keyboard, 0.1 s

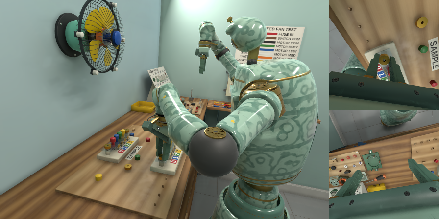R 214 104 1105, 0 100 0, -26 0 -96, 110. L 13 354 610, -1 100 1, -62 -1 78, 24. Base. Camera 426, 2 30 96, 100 -6 0

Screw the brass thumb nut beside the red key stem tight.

L> z15
